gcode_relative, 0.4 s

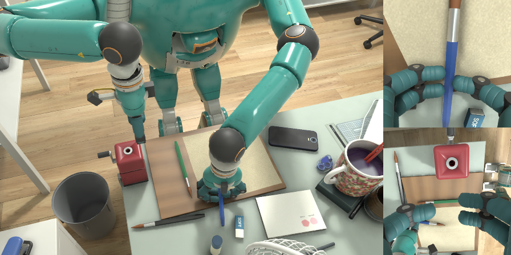R 484 -227 202, 0 0 -100, -100 0 0, 24, tips 0 -21 130, 12 20 130, -12 20 130. L 601 -59 8, 0 1 -100, 22 98 1, 7, tips 0 14 130, 12 -10 131, -12 -10 131. Base. Camera 931 -219 767, -59 15 -79, 25 97 0

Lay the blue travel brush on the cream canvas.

T2 G91 G1 X-0.1 Y-0.1 Z12.6 A0.0 B0.0 C-0.5 S0.0
